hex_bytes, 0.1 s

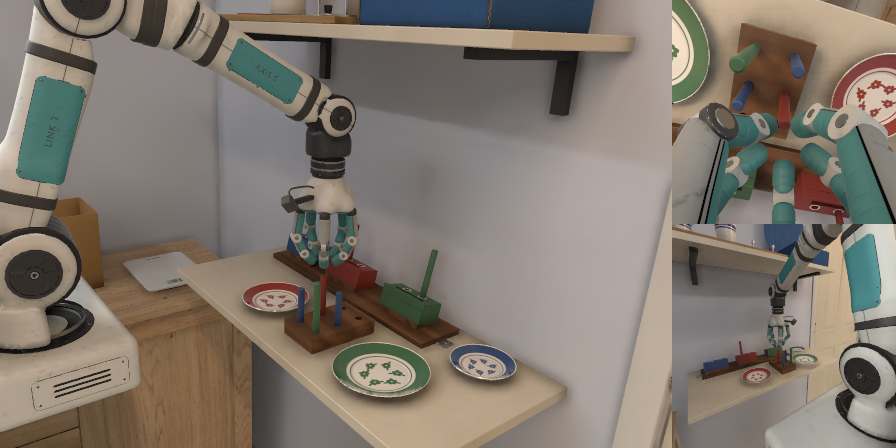R -4 388 981, 0 100 0, 4 0 100, 28, tips 0 -22 147, 21 -7 146, 13 18 146, -13 18 146, -20 -7 147. Base. Camera 534, 1 32 95, 100 -4 0

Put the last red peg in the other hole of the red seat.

80180581A800800800D29800800800800800800800800800800800800800800800800800800
